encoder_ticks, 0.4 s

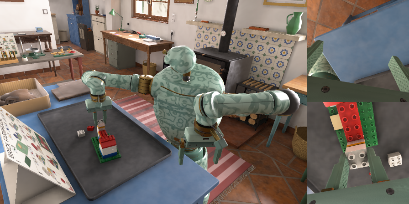R joints 120 66 -79 118 153 -134 50, 477 -307 118, 1 -1 -100, 81 -58 1, 30. L joints 149 36 -112 92 -96 111 -133, 567 196 183, 1 0 -100, 53 -85 1, 110. Torso joints 130. Base. Camera 1105 281 664, -80 -39 -46, -46 89 4
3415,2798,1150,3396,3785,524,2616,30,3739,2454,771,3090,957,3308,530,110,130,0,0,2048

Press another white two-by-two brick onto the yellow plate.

3385,2805,1156,3404,3752,545,2599,0,3738,2451,771,3086,958,3308,528,110,129,0,0,2048
